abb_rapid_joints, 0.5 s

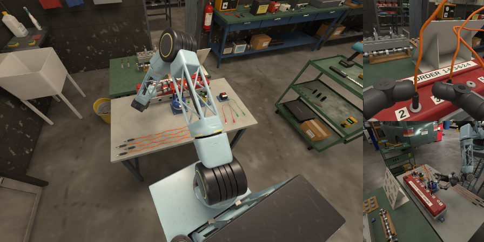R joints 11 59 29 106 45 -85 59, 883 -43 271, 76 -62 -17, -63 -77 0, 20, tips 0 -23 157, 30 123 159, 0 21 160, -30 120 161. Torso joints 633. Base. Camera 6 171 974, 53 -27 -81, -45 -89 0
MoveAbsJ [11.0,58.6,29.4,106.5,44.5,-84.8,59.4], vmax, fine, tool0;
g_MoveTo 20.4;
Set_thumb [0.0,-22.8,157.1];
Set_index [30.3,122.8,158.8];
Set_middle [0.0,20.9,160.4];
Set_ring [-30.3,120.5,160.6];
Set_torso [632.6];
Set_base [0.0,0.0,0.0];

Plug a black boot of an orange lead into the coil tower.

MoveAbsJ [28.5,44.9,28.8,124.5,18.1,-53.5,62.2], vmax, fine, tool0;
g_MoveTo 21.2;
Set_thumb [0.0,-23.1,157.3];
Set_index [30.3,124.9,156.7];
Set_middle [0.0,21.1,160.3];
Set_ring [-30.3,124.4,156.9];
